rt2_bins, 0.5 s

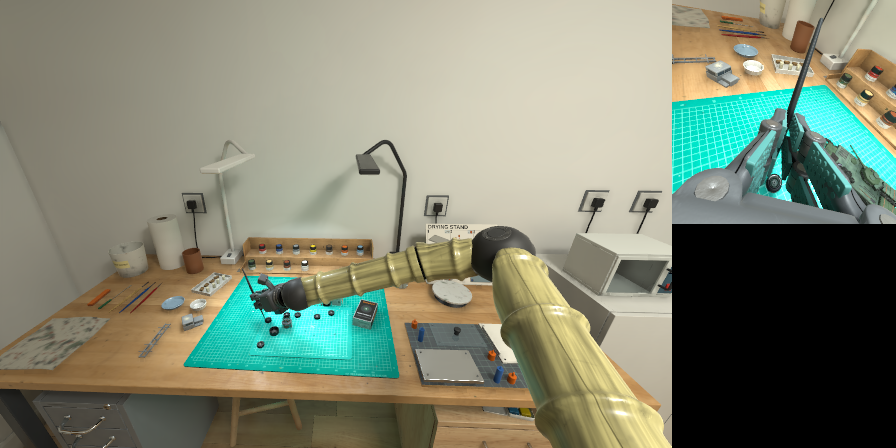R 875 123 89, 64 57 -51, 67 -74 1, 7. Base. Camera 142 -15 646, 91 -15 -38, -16 -99 0

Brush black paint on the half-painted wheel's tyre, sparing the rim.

0 127 127 125 128 128 128 255 128 128 128
